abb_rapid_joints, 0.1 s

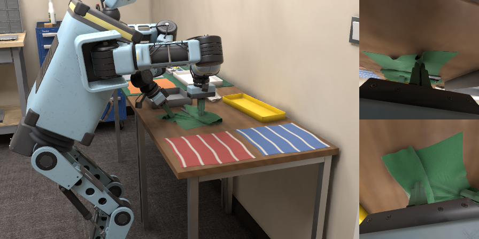R joints 124 15 -112 97 -87 70 -14, 475 -35 809, -1 -1 -100, -100 -7 1, 0. L joints 123 1 -121 131 -133 91 -41, 355 12 802, 58 0 -82, 0 100 0, 2. Torso joints 376. Base. Camera -106 -1612 1381, 28 90 -34, 95 -30 -1
T_ROB_R: MoveAbsJ [124.4,15.1,-111.8,96.8,-87.0,69.6,-13.9], vmax, fine, tool0;
T_ROB_R: g_MoveTo 0.0;
T_ROB_L: MoveAbsJ [122.9,0.6,-120.9,130.9,-133.2,90.7,-41.0], vmax, fine, tool0;
T_ROB_L: g_MoveTo 1.8;
Set_torso [375.7];
Set_base [0.0,0.0,0.0];

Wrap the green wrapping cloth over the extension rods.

T_ROB_R: g_MoveTo 0.3;
T_ROB_L: MoveAbsJ [122.9,0.6,-120.8,131.0,-133.1,90.7,-41.0], vmax, fine, tool0;
T_ROB_L: g_MoveTo 0.0;
Set_base [-0.1,0.0,0.0];
